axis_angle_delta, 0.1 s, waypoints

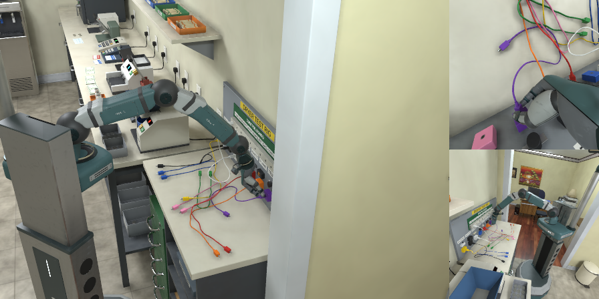R 478 -537 907, 0 -77 -64, 37 59 -72, 7, tips 17 32 124, 15 64 126, 6 45 63. Base. Camera -946 -1194 2007, 75 44 -50, 50 -86 0

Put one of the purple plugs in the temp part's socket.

position: 0.0 0.0 0.0; rotation: 0.41 0.73 0.55 0.3; gripper: 1.2; thumb: -0.1 -0.5 0.0; index: -0.1 0.2 0.0; middle: 0.0 -0.2 0.4
base: 0.0 0.0 0.0
